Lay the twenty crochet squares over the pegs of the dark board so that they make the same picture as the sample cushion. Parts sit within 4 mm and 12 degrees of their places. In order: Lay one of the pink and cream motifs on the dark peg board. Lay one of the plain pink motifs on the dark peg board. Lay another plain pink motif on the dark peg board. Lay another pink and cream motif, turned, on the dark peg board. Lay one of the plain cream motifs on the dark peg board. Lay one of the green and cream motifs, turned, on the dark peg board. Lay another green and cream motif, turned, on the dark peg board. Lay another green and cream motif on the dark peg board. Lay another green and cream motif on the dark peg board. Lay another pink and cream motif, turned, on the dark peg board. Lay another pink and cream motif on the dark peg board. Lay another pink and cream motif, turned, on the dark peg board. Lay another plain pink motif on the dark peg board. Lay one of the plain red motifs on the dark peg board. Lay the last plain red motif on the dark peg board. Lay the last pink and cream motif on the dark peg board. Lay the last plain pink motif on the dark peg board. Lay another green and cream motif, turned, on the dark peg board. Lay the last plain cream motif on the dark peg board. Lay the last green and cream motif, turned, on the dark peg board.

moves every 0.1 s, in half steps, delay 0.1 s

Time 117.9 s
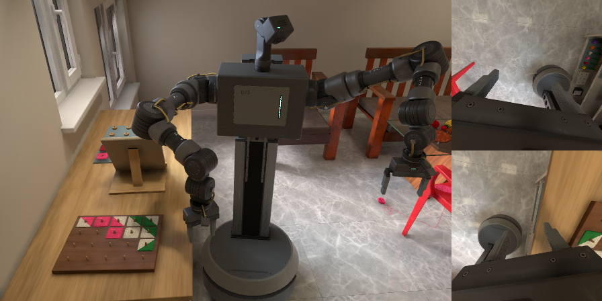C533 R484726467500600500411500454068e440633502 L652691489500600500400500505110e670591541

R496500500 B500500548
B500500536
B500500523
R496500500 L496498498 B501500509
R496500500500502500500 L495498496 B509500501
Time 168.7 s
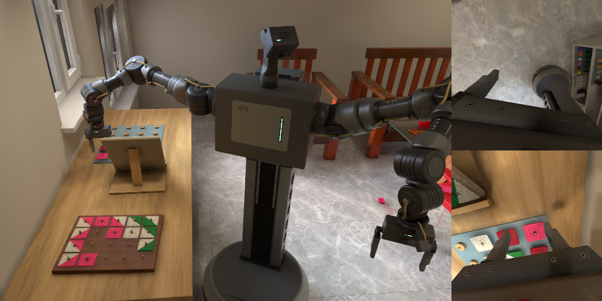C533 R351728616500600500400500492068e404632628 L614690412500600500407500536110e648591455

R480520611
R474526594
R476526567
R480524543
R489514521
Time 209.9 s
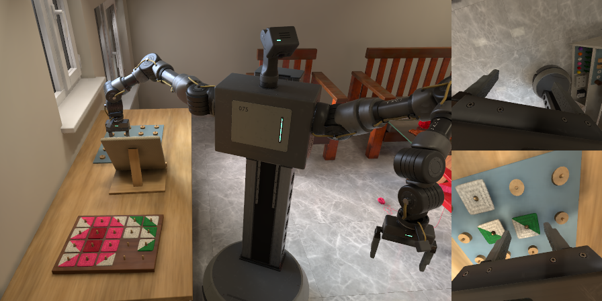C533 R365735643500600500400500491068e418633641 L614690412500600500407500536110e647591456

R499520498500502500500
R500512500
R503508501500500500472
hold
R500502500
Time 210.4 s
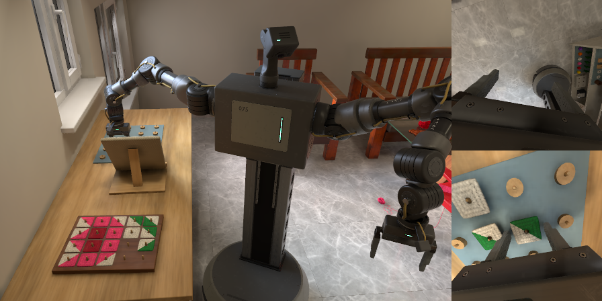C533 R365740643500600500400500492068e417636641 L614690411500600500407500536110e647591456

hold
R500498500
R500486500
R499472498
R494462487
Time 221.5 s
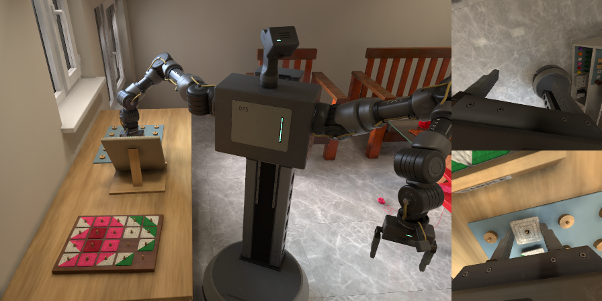C533 R387740625500600500400500492055e429634649 L614690411500600500407500536110e648591456

R499472498e506490501
R488462496
R472458489
R445460480
R424468469
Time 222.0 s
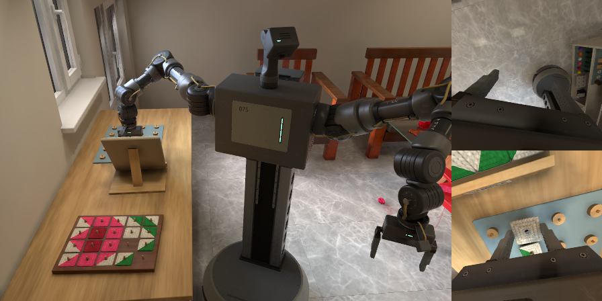C533 R384733624500600500400500492055e429630649 L614690412500600500407500536110e647591456

R407476452
R396484440
R396492424500502500500
R402498410e413522420
R415500397e419526416
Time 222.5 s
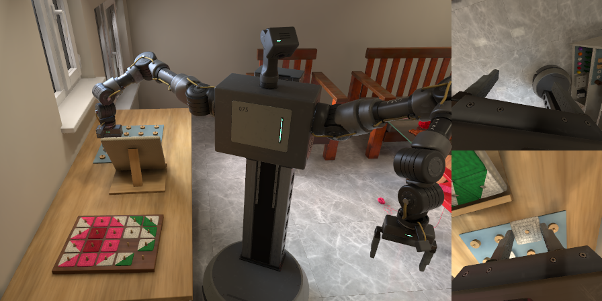C533 R362728611500600500400500493055e410630635 L614690412500600500407500536110e647591456

R429500386e426526412
R448498379e437526417
R462500371
R479498367
R494502365
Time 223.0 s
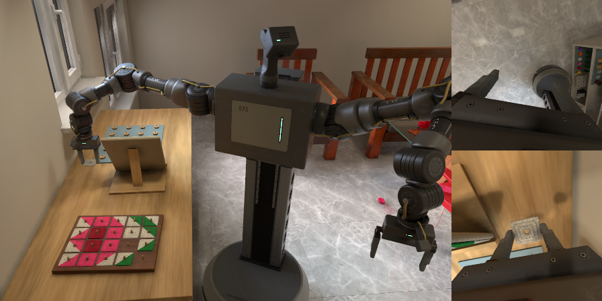C533 R346727582500600500400500493055e393636613 L614690411500600500407500536110e647590455

R507500368
R516500367500502500500
R526498371
R536498369
R547500374
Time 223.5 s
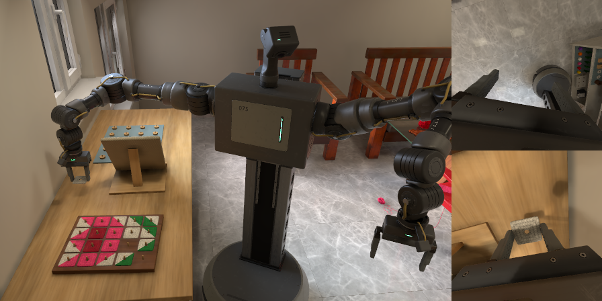C533 R348728549500600500400500494055e384641593 L614690412500600500407500536110e647591455

R555500376
R562500381
R570500386e489506418
R578500390e492490415
R583498394499502498500e497474415
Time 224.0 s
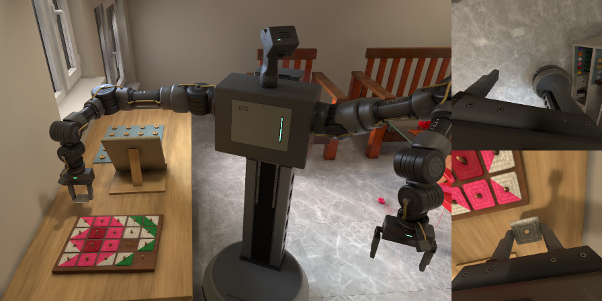C533 R362728518500600500400500494055e381645573 L614690411500600500407500536110e647591455

R590498399e501466407 Le500500500
R593500404e507462406
R598500408500500500500e512468403
R600500412e517474402
R604504417e525488400
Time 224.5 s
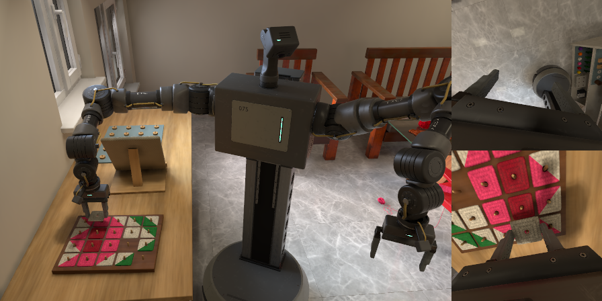C533 R385728493500600500400500495055e382637549 L614690411500600500407500536110e648591456

R605508418e531498398
R596518431500502500500e531510410
R583518441e529514425
R563518458e522514444
R542516474499500498500e516512464
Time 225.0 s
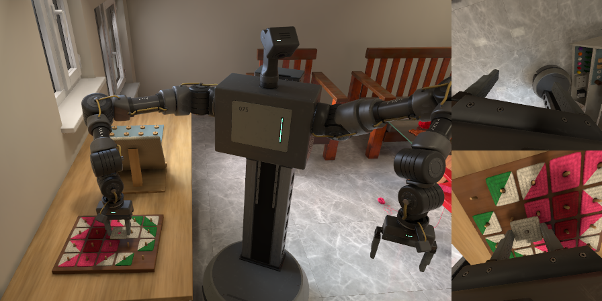C533 R410730475499600500400499496055e389637526 L614691411500600500407500536110e648591456

R520508487
hold
hold
R500500500
hold
R500504500
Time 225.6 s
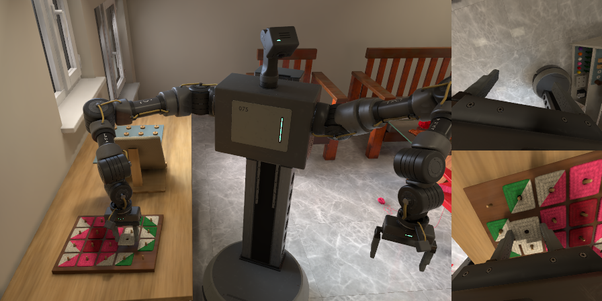C533 R415733471500600500400500496055e392638521 L614690411500600500407500536110e648591456

R500508500
R500514500
R500516500
R500518500
R498518501
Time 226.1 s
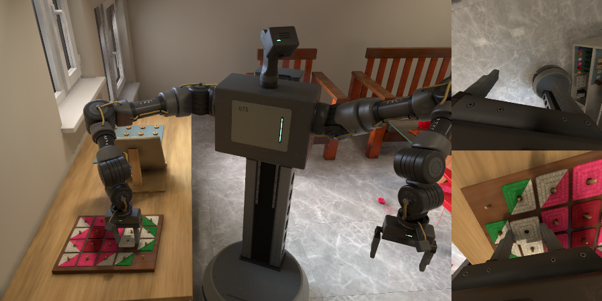C533 R415735471500600500400500496055e392640521 L614690411500600500407500536110e648591456

R498516501
R500510500
R502506499500500500510
R500502500500500500509
hold
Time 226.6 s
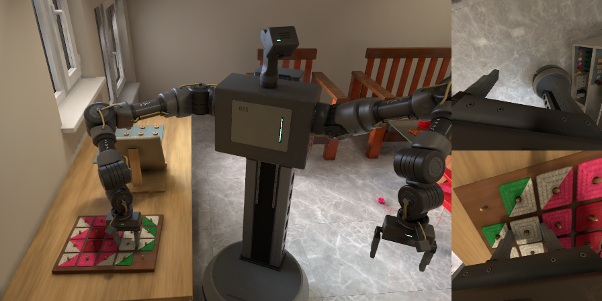C533 R415738471500600500400500496055e392642520 L614690411500600500407500536110e648591456

hold
R500492500500500500504
R500478500
R495468503
R484464512
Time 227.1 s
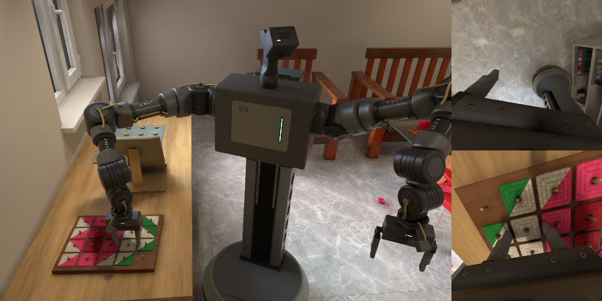C533 R415737471500600500400500496065e392641520 L614690411500600500407500536110e648591456

R465466527500498500500
R444470539
R423476555500498500500e470480573
R407484570500498500500e472484583
R399490580500498500500e470488596
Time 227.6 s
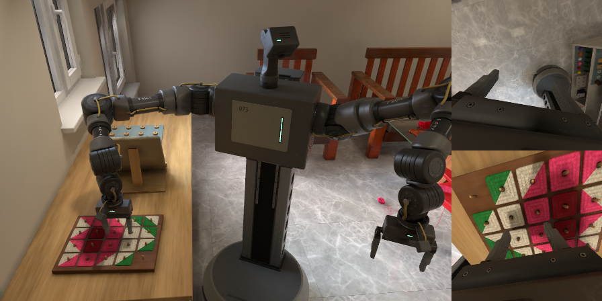C533 R405729478500600500400500495068e387636531 L614690411500600500407500536110e648591456

R397496585500498500500
R400498588500496500500
R402500592
R408500595501498502500
R411500600501498502500
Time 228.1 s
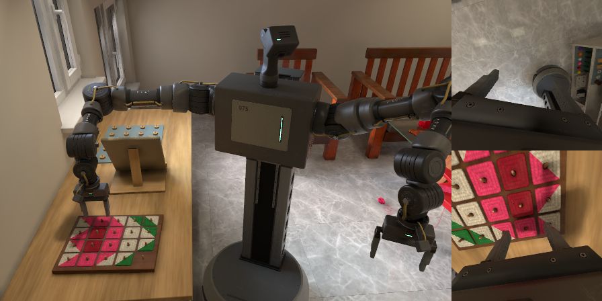C533 R379728499501600500400501492068e381636555 L614690412500600500407500536110e648591455

R415500605
R420500609500498500500
R426500612500498500500
R434500614501496502500
R444500618
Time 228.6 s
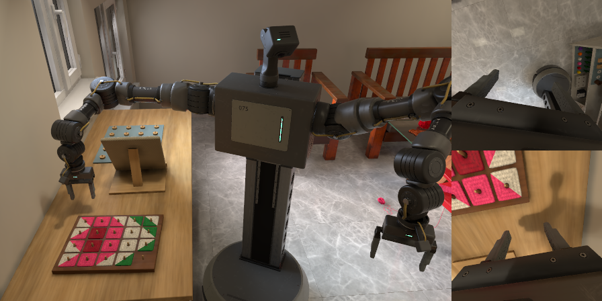C533 R358728525501600500400501490068e381638577 L614690412500600500407500536110e648591455

R452500624501498502500
R462500628
R473500630500498500500e529522584
R485500632e533520588
R497500631500498500500e538508587
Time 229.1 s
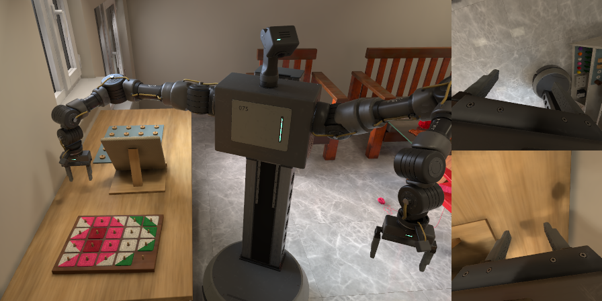C533 R346728556500600500401500488068e386642598 L614690411500600500407500536110e648591455

R506500635e542484587
R516500631501498502500e545464580 Le500500500
R527498630501498502500e550448577
R538496625e553452570
R548498626500498500500
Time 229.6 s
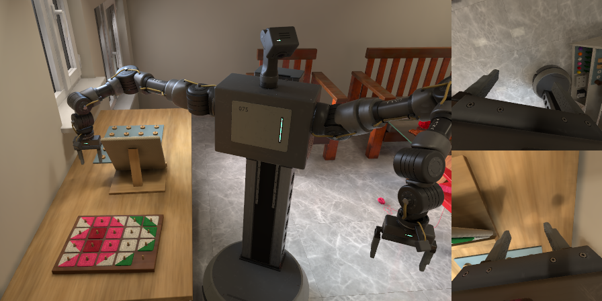C533 R348728589500600500401500487068e397637619 L614690412500600500407500536110e648591456

R556500620500496500500
R565500615
R574500612500498500500e578482569
R581504607500498500500e584490568
R583510599500496500500e585494560
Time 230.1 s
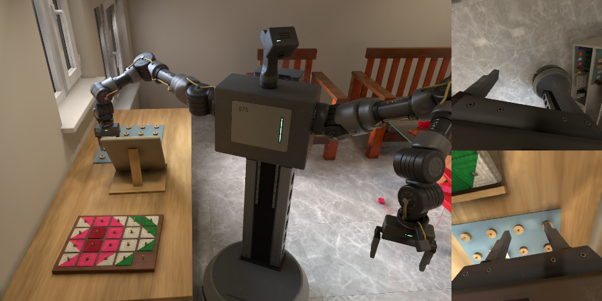C533 R363728620500600500401500484068e414630638 L614690411500600500407500536110e648591456

R583518592
R576524580500498500500
R562526562500498500500
R545526542
R526520524
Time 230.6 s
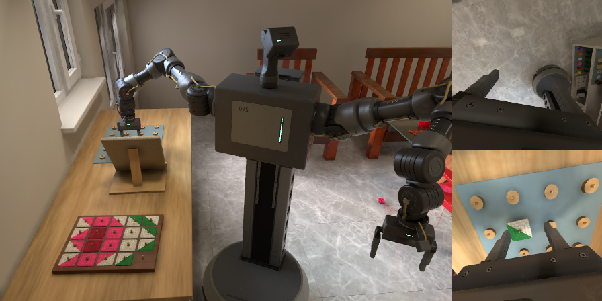C533 R381732641499600500402499482068e433629650 L614690412500600500407500536110e648591456

R511510510
hold
hold
R500510500
R500522500
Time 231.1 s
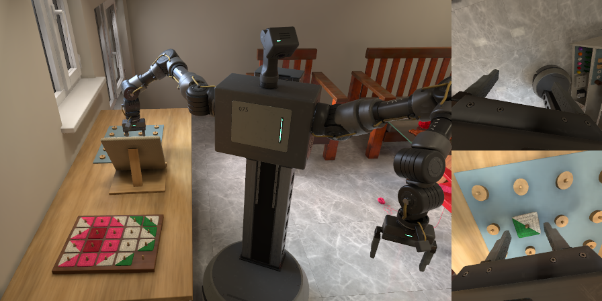C533 R385735644500600500402500482068e436630652 L614690411500600500407500536110e648591456

R499526498
R500520500
R500514500
R502508499500500500472
hold
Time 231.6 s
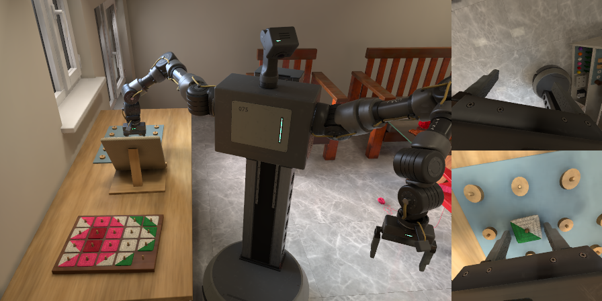C533 R385740644500600500402500482068e434634652 L614690412500600500407500536110e648591456

R500500500
hold
hold
hold
R500498500
R500486500
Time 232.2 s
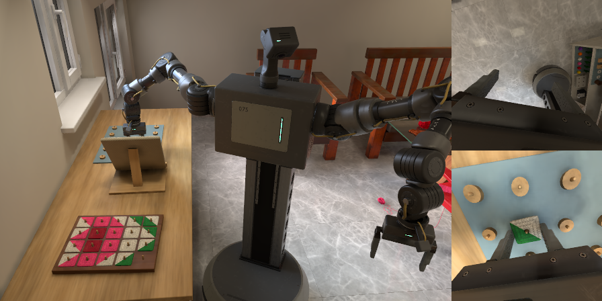C533 R385740644500600500402500482055e434634652 L614690412500600500407500536110e648591456

R499474498
R491462489
R481458477
R462460458e468484482
R445468438e451496474
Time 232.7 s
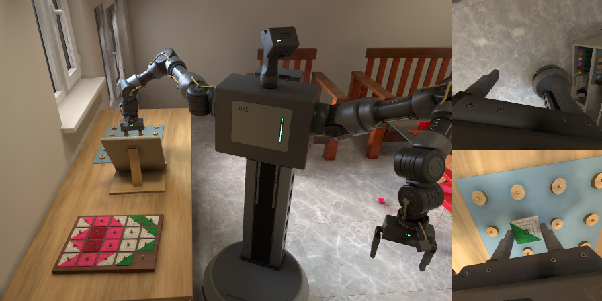C533 R382732641500600500402500482055e434629651 L614690412500600500407500536110e648591456

R428476418
R419484404
R416492395
R417498389500498500500
R422500386e412524423
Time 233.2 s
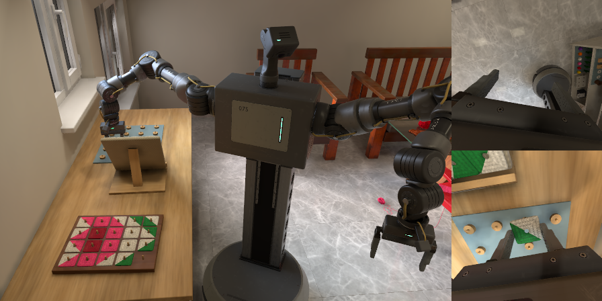C533 R364727619500600500402500482055e417629640 L614690412500600500407500536110e648591455

R427500383e421524422
R434500379e426526419
R442500376e432526413
R452498370500498500500
R467500367
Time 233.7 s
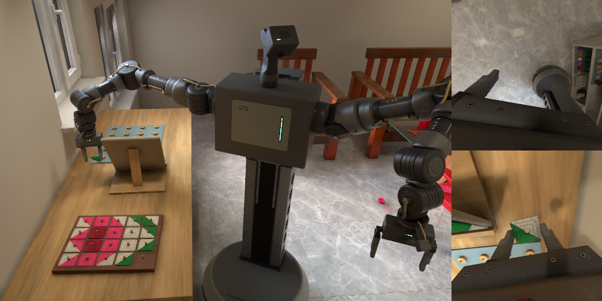C533 R347728588500600500402500481055e397635620 L614690412500600500407500536110e648590455

R486498365500494500500
R504500363500488500500
R522500366501482502500
R535500367500480500500
R550500372500478500500
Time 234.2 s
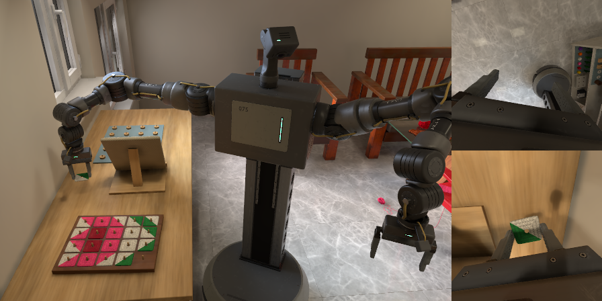C533 R347728554500600501404500472055e386640599 L614690411500600500407500536110e648591456

R557500372497476499500
R565500377498474501500
R571500383500474500500
R576500387500472500500e486506417
R581500388499468498500e489496410
